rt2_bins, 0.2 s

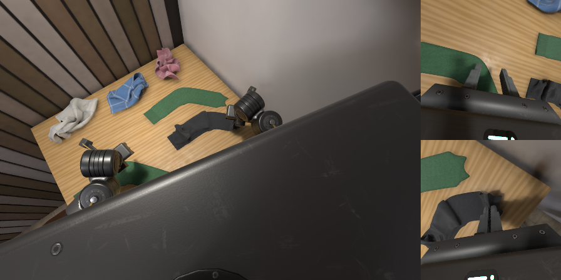R 402 -278 881, 30 -9 -95, -52 -85 -8, 3. L 418 195 917, 42 4 -91, 29 -95 9, 42. Base. Head -24 68. Camera 102 -23 1573, 34 -15 -93, -41 -91 0

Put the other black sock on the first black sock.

0 131 144 145 132 116 144 254 128 128 128 128 128 128 158 128 128 128 128 128
